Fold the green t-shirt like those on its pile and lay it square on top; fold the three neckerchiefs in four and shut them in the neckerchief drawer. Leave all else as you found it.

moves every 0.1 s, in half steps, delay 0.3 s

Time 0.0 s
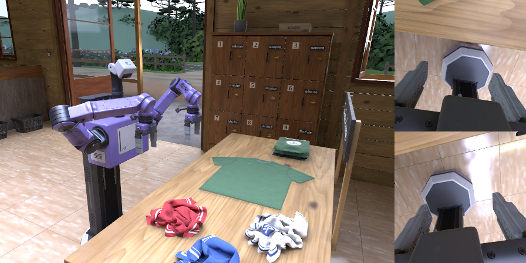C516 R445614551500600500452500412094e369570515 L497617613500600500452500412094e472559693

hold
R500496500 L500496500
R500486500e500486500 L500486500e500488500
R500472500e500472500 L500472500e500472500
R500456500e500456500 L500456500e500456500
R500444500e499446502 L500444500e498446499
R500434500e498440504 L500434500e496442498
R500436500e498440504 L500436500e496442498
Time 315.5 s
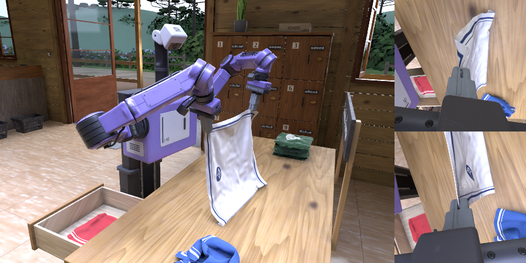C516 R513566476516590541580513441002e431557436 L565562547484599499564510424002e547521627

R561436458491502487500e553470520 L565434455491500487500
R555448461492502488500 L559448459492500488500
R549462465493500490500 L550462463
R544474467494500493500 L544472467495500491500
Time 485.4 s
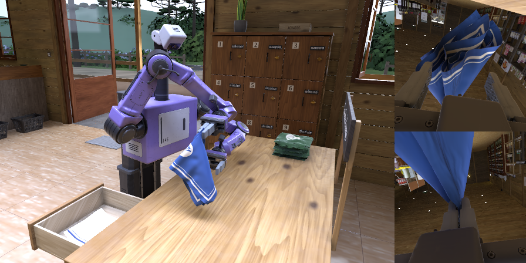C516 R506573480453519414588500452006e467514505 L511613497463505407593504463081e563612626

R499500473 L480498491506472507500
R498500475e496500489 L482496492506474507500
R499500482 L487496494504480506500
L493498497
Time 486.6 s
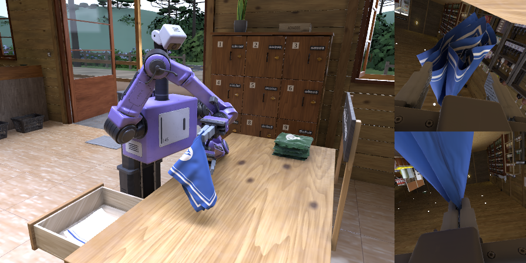C516 R505573473453519414588500452006e466513500 L506612495488509401599512489081e537637624

hold
R498496504
hold
hold
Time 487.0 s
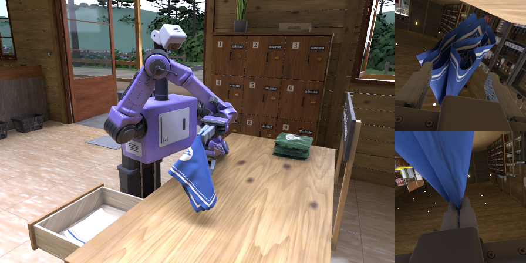C516 R505573473453519414588500452006e466514500 L506612495488509401599512489081e537637624

hold
hold
hold
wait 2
Le518492495
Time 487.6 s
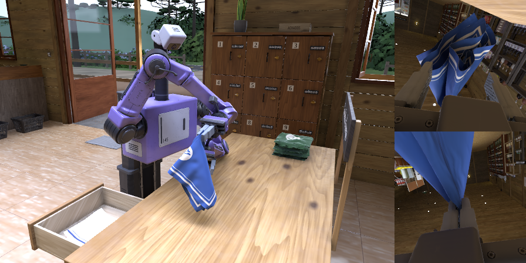C516 R505572473453519414588500452006e465513501 L506612495488509401599512489081e537637624

Le544476491
R502498501 Le569460488
Le579448486
Le581442482
Le578438479
Le574436477
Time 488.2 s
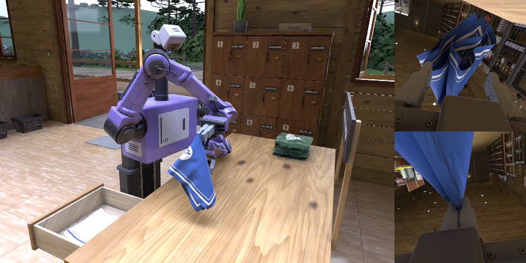C516 R505572473453519414588500452006e465513501 L506612495488508401599512489081e546633622

Le569432474
Le566430471
Le563426469
Le558424465
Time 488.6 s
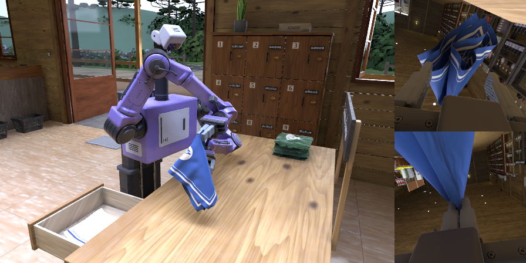C516 R505572473453519414588500452006e465513501 L506612495488508401599512489081e555625619

Le548428467
hold
hold
hold
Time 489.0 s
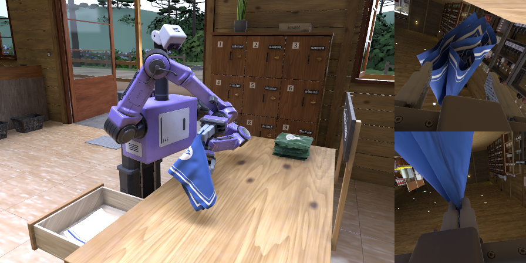C516 R505572473453519414588500452006e465513501 L506612495488508401599512489081e565614614

hold
hold
L497502488500500500496
L496502476500500500493
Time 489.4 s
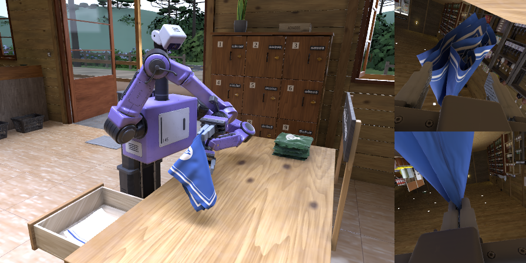C516 R505572473453519414588500452006e465513501 L506612495488508401599512489081e569608612

L495502467
L495502463
L495504463
L496504465
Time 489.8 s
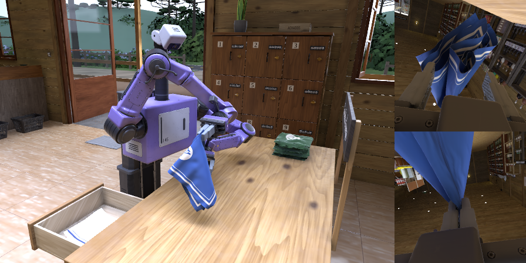C516 R505572473453519414588500452006e465513501 L505612493488509401599512489074e569609610

L498502475
L500502487500500500497
L498500495
hold
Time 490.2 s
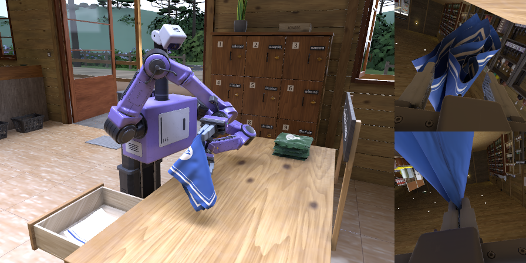C516 R505572473453519414588500452006e465513501 L505613486488509401599512489074e568610602

hold
hold
hold
hold
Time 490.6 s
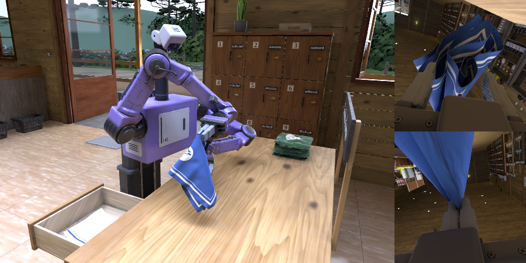C516 R505572473453519414588500452006e465513501 L505613486488509401599512489071e568610602

hold
hold
hold
hold
L500500491500500500496
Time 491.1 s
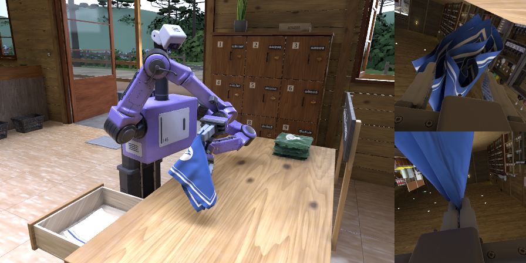C516 R505572473453519414588500452006e465513501 L505613486488509401599512489071e568610602

L499502484500500500490
L497502477
L496502474500500500495
L495502472
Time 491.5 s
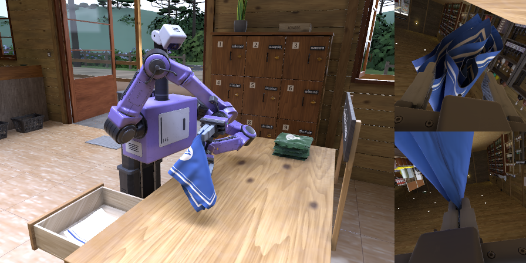C516 R505572473453519414588500452006e465513501 L505613486488509401599512489070e568610602

L497502472
hold
hold
L499500497
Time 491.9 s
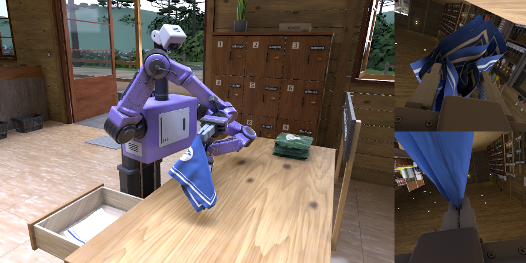C516 R505572473453519414588500452006e465513501 L504613481488509401599512489056e568610598

L498500499500500500486
hold
L500500500
hold
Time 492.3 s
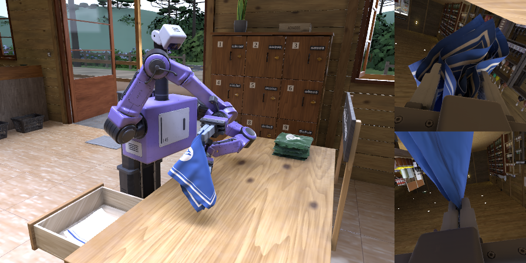C516 R505572473453519414588500452006e465513501 L504613479488509401599512489056e567611595

L500500500500500500490
L500500500500500500490
L500500500500500500496
L500500500500500500493
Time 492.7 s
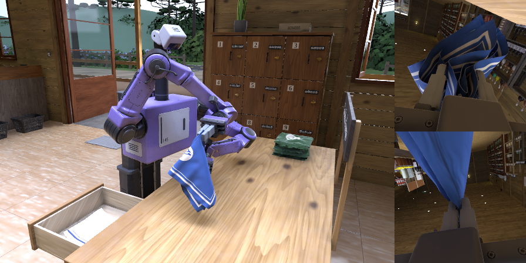C516 R505572473453519414588500452006e465513501 L504613479488509401599512489042e567611595

hold
L500500500500500500503
L500500500500500500490
hold
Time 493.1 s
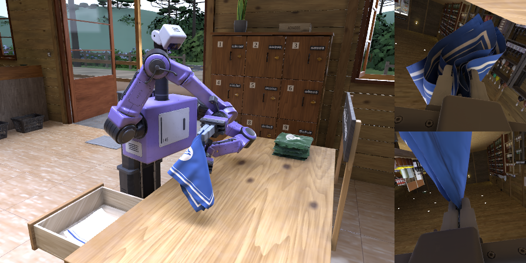C516 R505572473453519414588500452006e465513501 L504613479488509401599512489025e567611595

L500500500500500500497
hold
L500498500500500500494
L500498500500500500494
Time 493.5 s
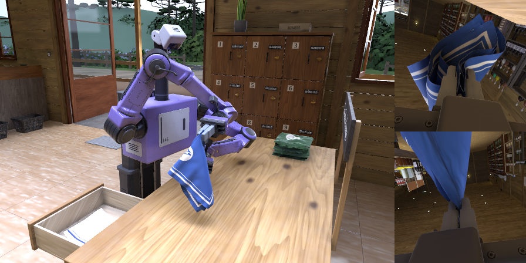C516 R505572473453519414588500452006e465513501 L504613479488509401599512489015e567611595

hold
hold
hold
hold
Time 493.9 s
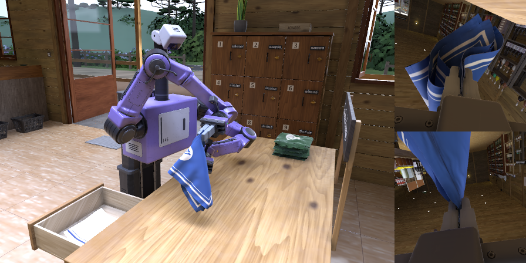C516 R505572473453519414588500452006e465513501 L504613479488509401599512489008e567610595

hold
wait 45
R501500503503510497500 L507500508504514495500
R502500505510518493500 L517500516509528491500
R503500508513526491500 L526500525512538488500
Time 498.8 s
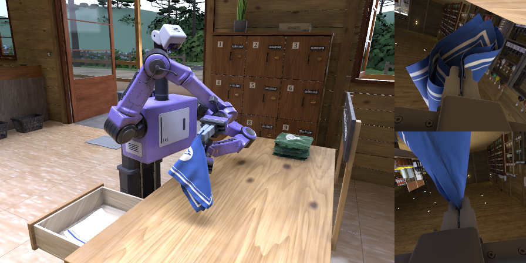C516 R505572473453519414588500452006e465513501 L504613479488509401599512489008e567610595

R504500511516528490500 L531498529512542488500
R503500512516530490500 L531496528512542488500
R502498514514530489500 L534494527512544488500
R502500514515530487500 L535494525512544488500
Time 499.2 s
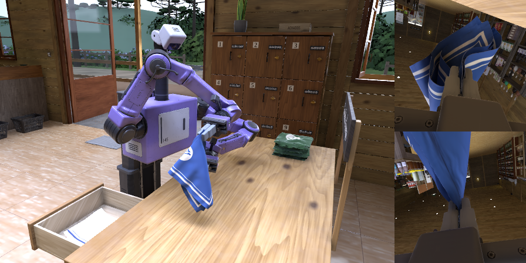C516 R506572474446525420583500444006e466514502 L506613481474514404597508475008e571603599

R504500515513528486500e509506515 L537494524512544488500
R506500516513528486500e508506506 L539494520510542487500
R504498515513528486500e507506499 L542492519511542485500
R504500515513528486500e507504494 L540492518511542485500
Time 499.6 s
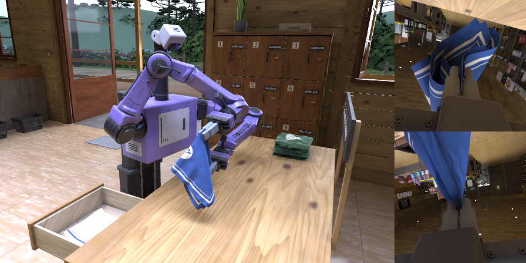C516 R506572476434536434571500429006e468514507 L512613486451523416587504451008e577580605

R503500517511528485500e506504492 L540492518511542485500
R505502518512528483500e506502492 L539494516511542485500
R505502518510530483500e504502495 L540494514509544484500
R505502518510530483500e503502495 L539494511509544484500
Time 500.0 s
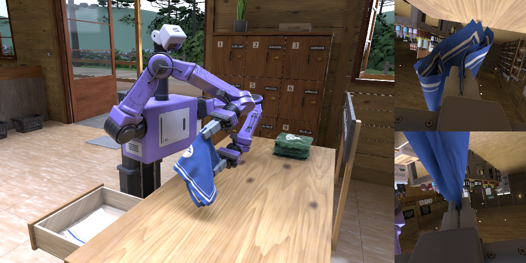C516 R507572479428546448559500419006e469515506 L519611489435531430574501432008e576565603

R505502518509528484500e502502496 L539496511509542484500
R504504520509528484500 L538494509509542484500
R506504520508528484500 L536494508509542484500
R506506520507528481500 L537494506508542484500
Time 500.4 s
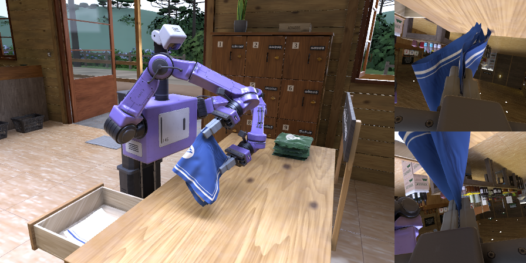C516 R508573482426554461547500411006e469515506 L525611491425539447558499418008e575560599

R506506520507526481500 L536496503508542484500
R504508520507526481500e488494473 L534496502508538484500
R504508520504526482500e487494461 L532496502506536483500
R503508521504528482500 L532494502507532481500
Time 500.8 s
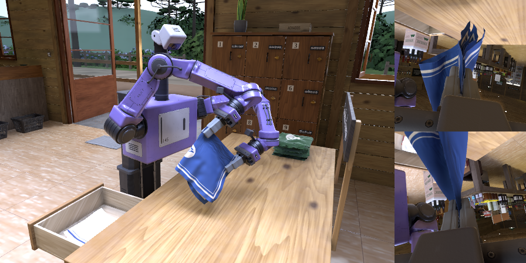C516 R509573485427563475532500405006e469516506 L531610492419548467538499407008e573557591

R505510522504528482500 L532494502505528480500
R505510522504526482500 L532494502505526480500
R505512522503526479500 L530494501502526481500
R506512525503526479500 L529494498502526481500
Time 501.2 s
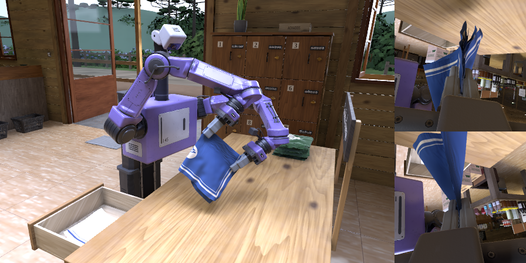C516 R510575488431571487518499402006e467515501 L536609492419557485519500402008e571556582

R507512523500526480500 L528494497500526480500
R507514523500524480500 L526494496500526480500
R507514523500524480500 L526494496500526480500
R506514525500524480500 L524494496499524482500
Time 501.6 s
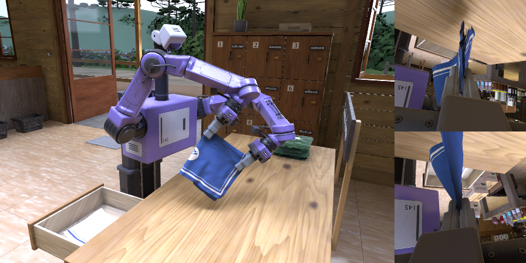C516 R511577492439579499501499400006e464513498 L542608492425566498502500400008e567554573

R504514524498524481500e473490481 L522494495498524481500
R504516524498524481500e473492472 L519494493498524481500
R505516522498522481500e474492475 L519494493498522481500
R503512517500516487500 L513496495498516486500
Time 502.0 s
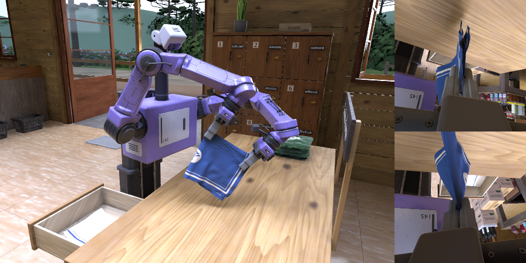C516 R512580496448585506488499401006e460511497 L546607491433574508488500401008e563553567

hold
hold
hold
L500500500
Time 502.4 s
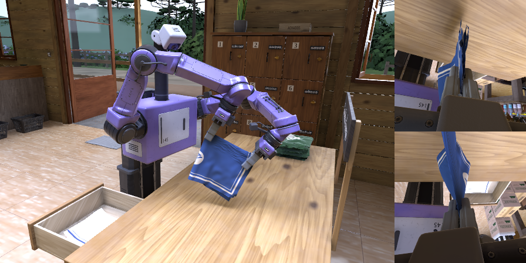C516 R513582499455589510478500402006e457510494 L548606490440579513479500402008e561552564

hold
hold
hold
hold
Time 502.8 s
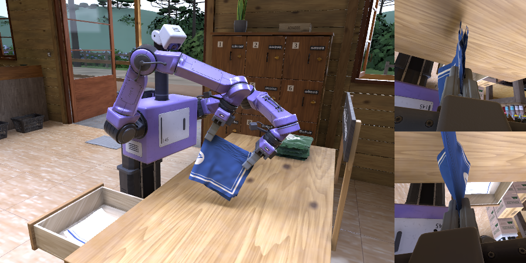C516 R513582499456589510478500403006e456510494 L548606490441580513478500402008e560552564

hold
hold
hold
hold
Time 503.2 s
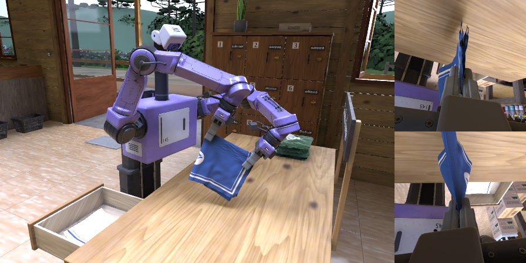C516 R513582499456589510478500403006e456510494 L548606490441580513478500402008e560552564

R503506508498508495500e492498490 L505498498498508495500
R504512515497516488500e483498479 L509498495499514488500
R505516522494520484500e477498469 L511496494497520483500
R504518524495522482500e475498469 L510496493495522482500
R505518527495522482500e477498469 L510494493493522481500
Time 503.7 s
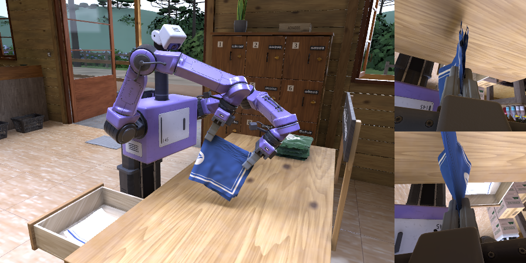C516 R513582500457590510476500403006e456510494 L549606490442580514476499403008e560552564

R507520528493522481500e478500470 L511494496493522481500
R508520526493522481500e480500471 L511494496493522481500
R507522528493520481500e481502474 L509494495493522481500e493492497
R505520527493520481500e482502476 L504496495492520483500
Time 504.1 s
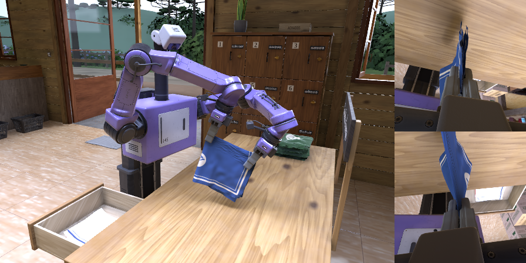C516 R514585503467594512464499407006e453509489 L550605489452586518465500406008e557551561

R505522527492520483500e486504478 L503496497492520483500
R507522528490520482500e489504482 L503496499490520482500
R507522528490518482500e492504483 L503494499490518482500
R507522528490518482500e495502487 L502494501490518484500
